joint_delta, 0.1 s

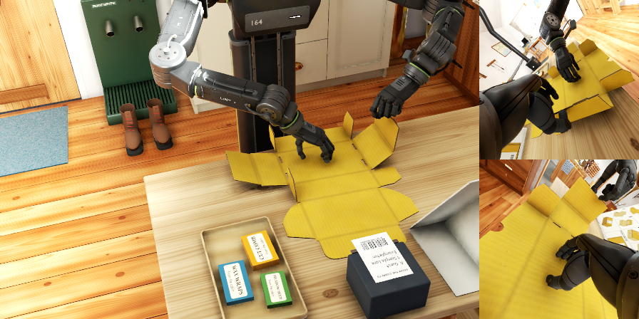R joints 71 30 -88 87 91 -47 -28, 520 -9 14, 0 1 -100, 21 98 1, 41, tips 13 15 103, 17 66 105, 4 71 105, -11 73 102, -24 75 91. L joints 69 53 -71 91 109 -59 -48, 541 172 109, 4 -14 -99, -26 96 -14, 14, tips 15 -21 90, 14 -59 91, 5 -37 62, -8 -34 55, -18 -33 50. Torso joints 671. Base. Camera 1597 -351 896, -78 11 -62, 19 98 -7

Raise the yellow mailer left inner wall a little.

R494498497493498503495510t499493501i500505500m500500500r500500500 L482513508479517493458499t500499500i500500500m500500501r500500501l501500499
